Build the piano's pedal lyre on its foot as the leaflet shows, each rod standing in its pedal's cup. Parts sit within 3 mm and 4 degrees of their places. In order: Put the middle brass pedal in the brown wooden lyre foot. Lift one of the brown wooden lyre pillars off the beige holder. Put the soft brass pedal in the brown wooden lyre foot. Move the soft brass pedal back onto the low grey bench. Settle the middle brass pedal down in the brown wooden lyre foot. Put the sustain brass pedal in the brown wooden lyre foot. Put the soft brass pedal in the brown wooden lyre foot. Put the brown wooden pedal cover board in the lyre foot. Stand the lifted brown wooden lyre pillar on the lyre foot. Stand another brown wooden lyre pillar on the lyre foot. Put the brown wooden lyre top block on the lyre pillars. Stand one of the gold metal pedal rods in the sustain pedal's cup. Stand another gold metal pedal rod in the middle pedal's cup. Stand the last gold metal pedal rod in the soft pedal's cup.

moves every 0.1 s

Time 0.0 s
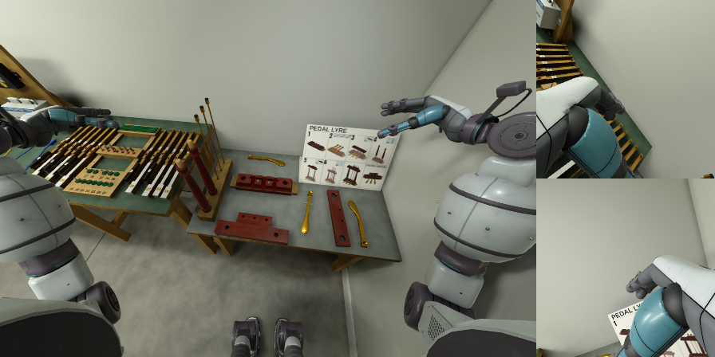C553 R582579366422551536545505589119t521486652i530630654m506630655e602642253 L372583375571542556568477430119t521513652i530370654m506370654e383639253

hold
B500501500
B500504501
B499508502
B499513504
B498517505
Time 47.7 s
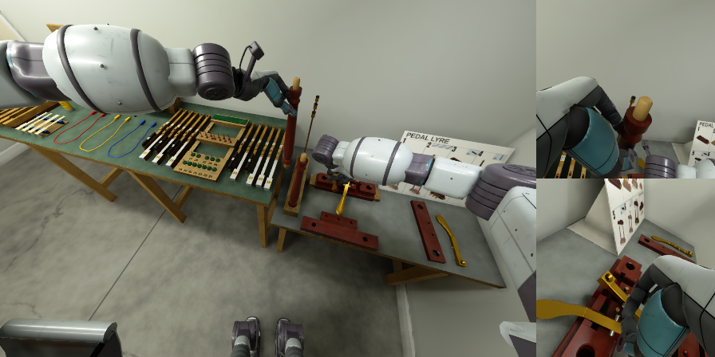C553 R580673381500599513597503476000t523546633i528564634m509556579e627582304 L515577380573568492489500401009t522462653i523420654m509444579e364531319

R500492500t501502499m500499505
R500485500t501508496i501494497m500500503
R500480500t502513493i502489493m500500501
R500479500t502513493i502489493m500501497
R500481500t502508496i502494496m500500496
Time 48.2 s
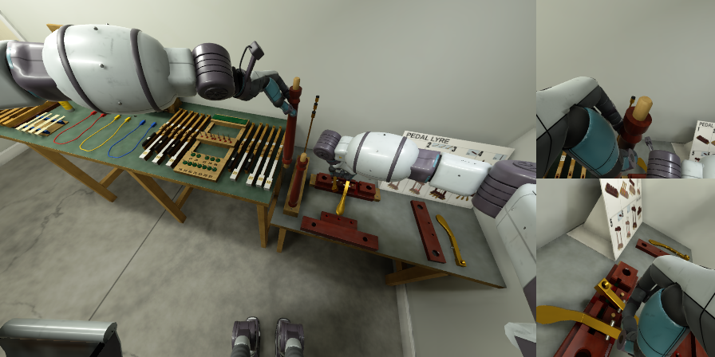C553 R580666381500599513597503476000t524549632i528563633m509555584e629579304 L515577380573568492489500401009t522462653i523420654m509444579e364531319

R500485500t501503498i501498499
R500493500t500498500i500502501m500500497
Rt500497500i499503501m500501498
Rm500500501
Rt501500500m500499504
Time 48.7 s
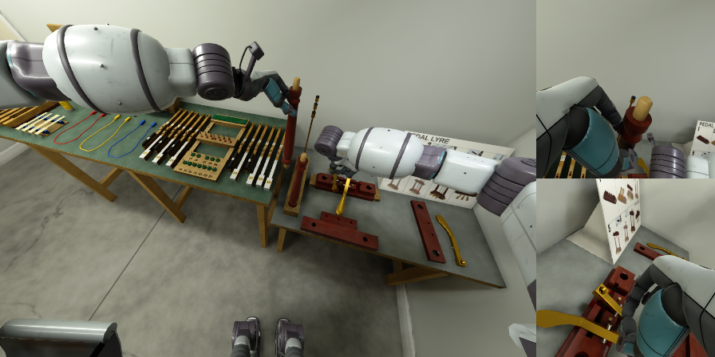C553 R580662381500599513597503476000t524546632i529565634m509556579e629577304 L515577380573568492489500401009t522462653i523420654m509444579e364531319

Rt501503499i500499500
Rt500497506i497507509m500500504
Rt500481518i494530521m500500505
Rt499453522i494548520m500500507
Rt496450514i496553507m500500507
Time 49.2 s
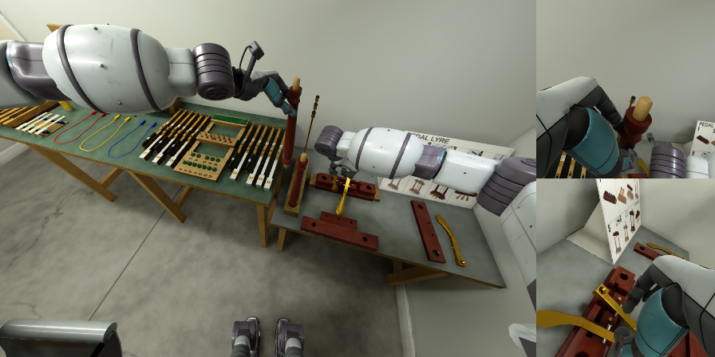C553 R580662381500599513597503476013t524536644i525584651m509554586e629577304 L515577380573568492489500401009t522462653i523420654m509444579e364531319

Rt498463504i498533499m500500506
Rt499481497
Rt500491498i500505499
Ri500503499
hold
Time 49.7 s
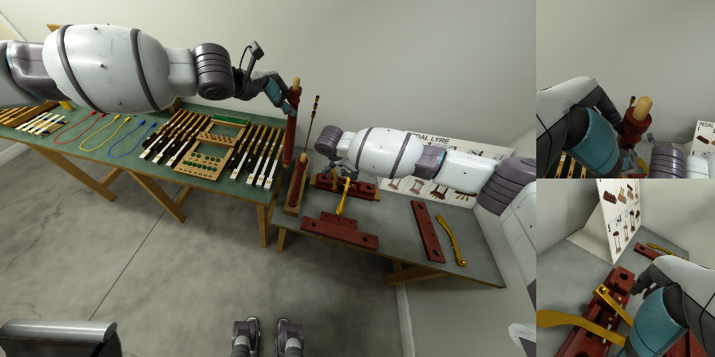C553 R580662381500599513597503476084t521487652i522628653m509554593e629577304 L515577380573568492489500401009t522462653i523420654m509444579e364531319

Rt500499500
hold
hold
hold
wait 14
R499500497501503501500t500505501i500489502
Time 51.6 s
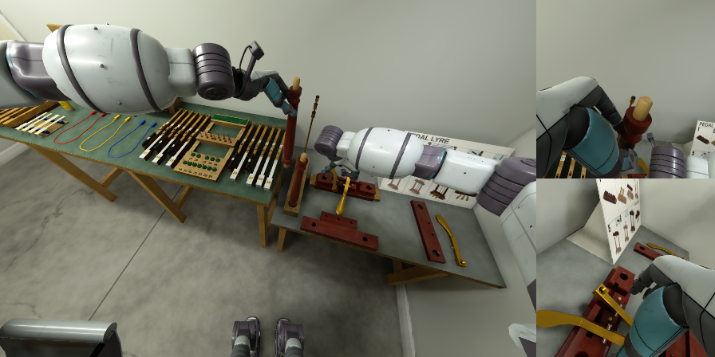C553 R580662381500599513597503476085t521486652i522629653m509554593e629577304 L515577380573568492489500401009t522462653i523420654m509444579e364531319

R497501493502507502500t500508501i500486502
R496502489503511504500t500511501i500485501
R496502488504513505500t500512501i500488500
R497501489505515506500i500489500
R498501489505517506500i500489500 Lt505477493i504525492
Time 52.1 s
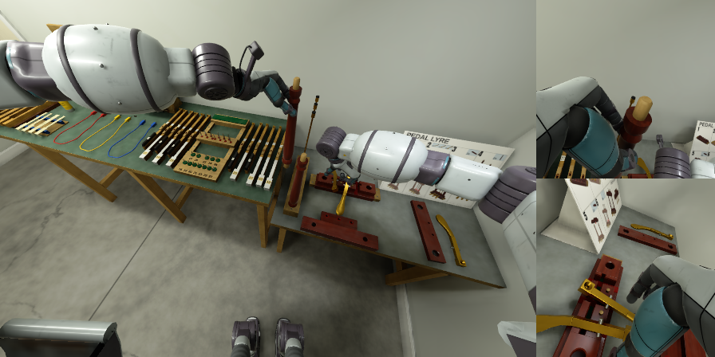C553 R578663376495598521588514455058t522502655i522607654m509554593e631580301 L515577380573568492489500401009t522462653i523420654m509444579e364531319

R498501490505517506500t500502498i500489500
R497501491505517506500t500505499i500489500
R497502492505517506500t500508499i500490500
R498501493505517506500t500510500i500495500
R499501493505517506500t500511500i500496500
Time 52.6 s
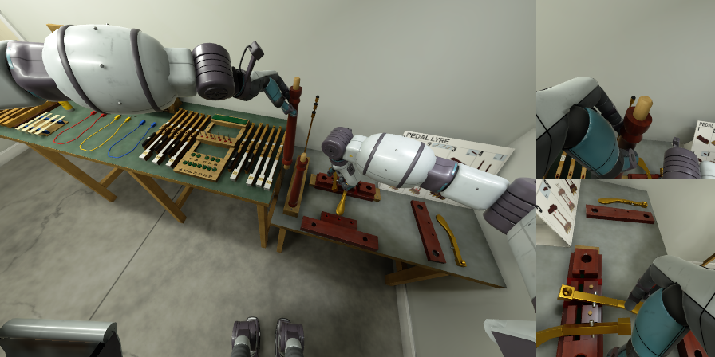C553 R577663372494594532568528432042t522511653i522593654m509554593e634584295 L515577380573568492489500401009t523462653i523420654m509444579e364531319

R498501493505517507500t500511500
R497501494505517507500t500511500
R498501494505517506500t500502500i500496500m500500499
R498501495505517506500t500508499i501489498m500500497
R498501495505517506500t500501500i500501500m499500500
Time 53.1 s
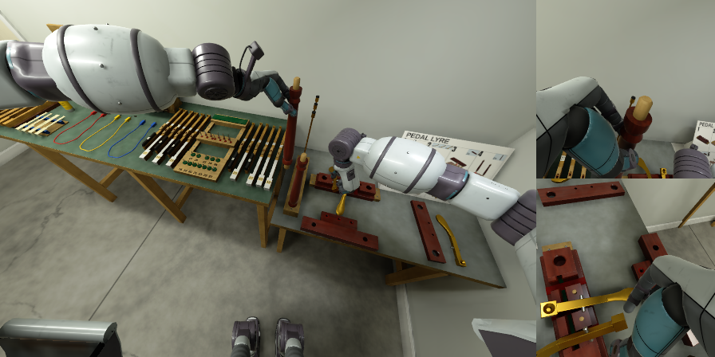C553 R576664370495590543541541418026t522523653i523585654m509554591e637586289 L515577380573568492489500401009t523462653i523420654m509444579e364531319

R497501495505517506500t499500500i500503500m500500501
R497501495505517506500t500500501i499506501
R497501496505517506500 Lt503476492
R497501496505517506500t500502500
R497502496505518506500
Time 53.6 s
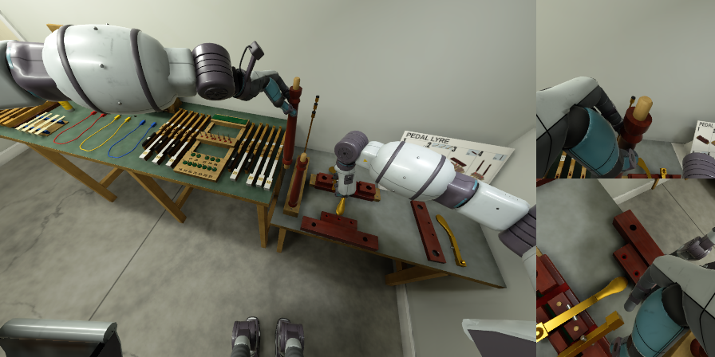C553 R574664368501585552509552415028t521524653i522591654m509554593e640589283 L515577380573568492489500401009t522462653i523420654m509444579e364531319

R497501496505518506500
R497501497506517506500
R497501497506517506500
R497501496505517506500
R497501497505517506500
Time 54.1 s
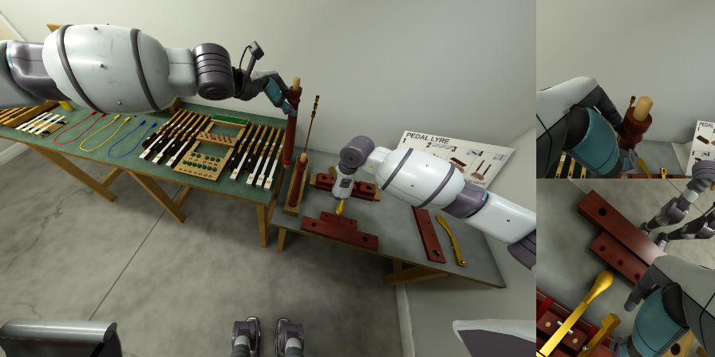C553 R573665367510581558480559422028t521525653i522591654m509554593e643591277 L515577380573568492489500401009t522462653i523420654m509444579e364531319

R496501497506517505500e505500490
R496501497506517505500
R496500498506517506500
R496501497506517506500
R496501497506517506500
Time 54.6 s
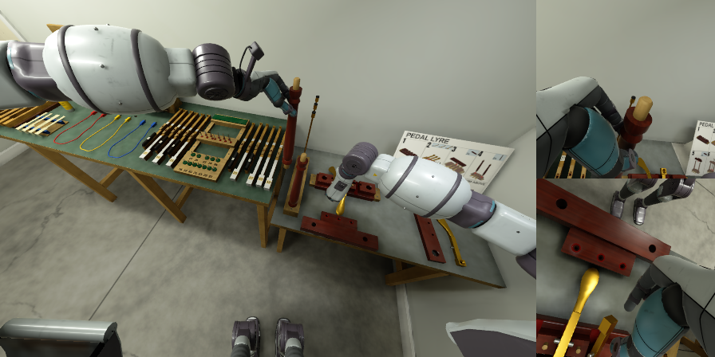C553 R572665366522576562449563441028t521525653i522591654m509554593e645593271 L515577381573568492489500401009t522462653i523420654m509444579e364531319

R497501497506517506500
R496501497505517506500
R496501497505517505500
R496500499506517505500
R496501498506517505500
